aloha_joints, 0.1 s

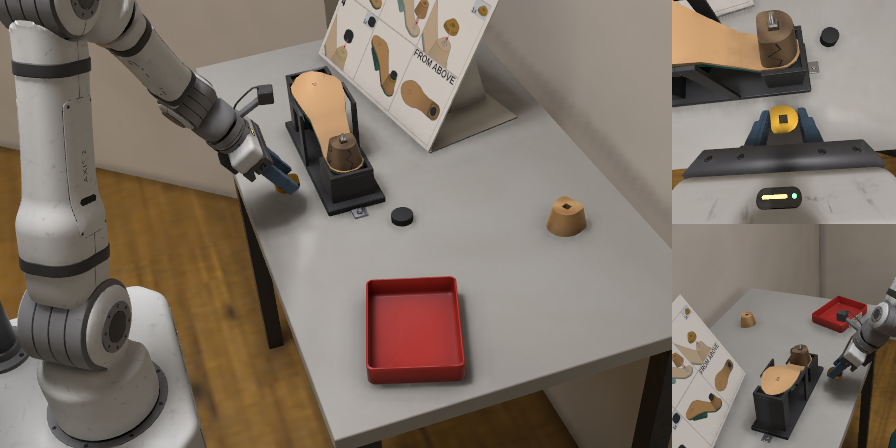R joints -54 15 132 -69 31 -63, 404 298 60, 57 -3 -82, -4 -100 0, 40. Torso joints 407. Camera 196 -874 957, 18 74 -65, 95 -30 -9
[-0.950, 0.263, 2.305, -1.207, 0.540, -1.093, 0.36, 0.407]

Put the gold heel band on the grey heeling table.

[-0.960, 0.328, 2.329, -1.344, 0.514, -0.922, 0.27, 0.407]
